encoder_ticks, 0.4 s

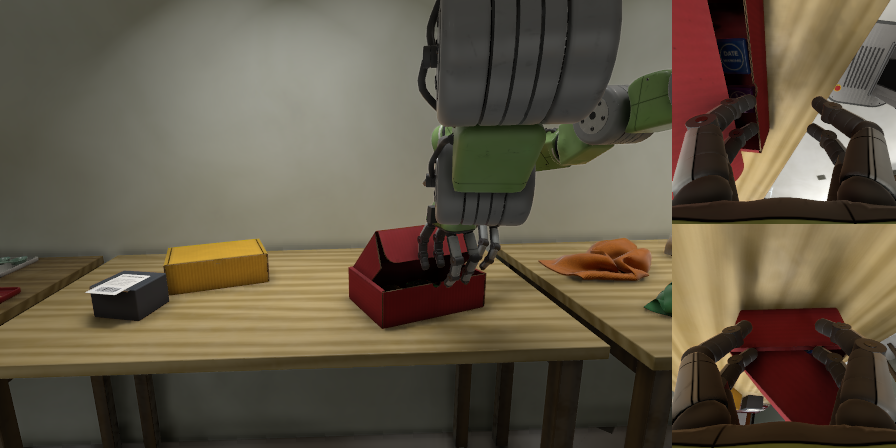R joints 3 21 44 14 54 -101 -160, 591 -130 89, -4 38 -92, -100 -9 0, 70, tips 19 -43 147, 18 43 147, -18 44 147, -18 -42 146. L joints -28 -23 62 63 38 -121 74, 435 22 127, 11 1 -99, -99 -8 -11, 61, tips 19 38 146, 18 -39 147, -18 -39 146, -18 38 147. Torso joints 780. Base. Camera -239 434 402, 94 -27 -23, -28 -96 -3
2083,2292,2547,2208,2658,904,223,70,19,-43,147,18,43,147,-18,44,147,-18,-42,146,1727,1785,2758,2770,2480,675,2886,61,19,38,146,18,-39,147,-18,-39,146,-18,38,147,780,0,0,2048

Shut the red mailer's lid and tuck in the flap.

2078,2283,2538,2216,2642,924,216,70,19,-43,147,18,43,147,-18,41,149,-18,-46,147,1730,1803,2712,2769,2434,744,2846,62,19,38,146,18,-39,146,-18,-40,147,-18,38,147,779,0,0,2048
